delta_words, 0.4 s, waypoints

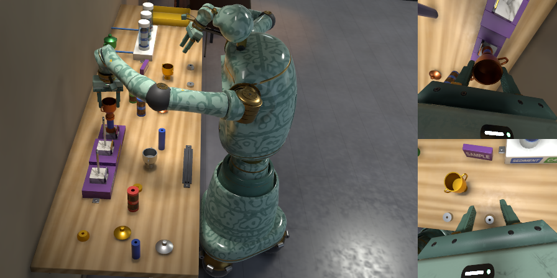R -26 1142 2101, -49 86 -13, -26 0 97, 54. L -295 1083 1493, 0 100 0, -99 0 -16, 56. Base. Camera 1259, 6 63 77, 100 -9 0

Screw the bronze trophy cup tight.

R right 0 L down 2 near 1 tipnear 1 cw 29 tipright 1 close 10 B500500500
